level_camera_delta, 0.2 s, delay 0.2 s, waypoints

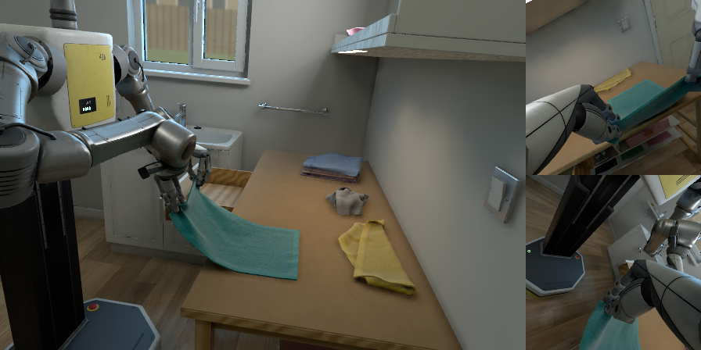R -206 413 868, 22 97 11, -57 4 82, 0, tips 17 39 134, 26 53 135, 9 54 137, -12 54 132. L -174 413 1068, 18 96 -20, -97 21 13, 0, tips 17 -42 135, 27 -53 135, 9 -55 136, -11 -51 132. Base. Camera 1363, 3 33 94, 100 -8 0

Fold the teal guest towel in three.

R481498504500500499500t504534484i493480491m496487492r501493497 L478497502500500499500t505462482i492520490m497512493 B500500500
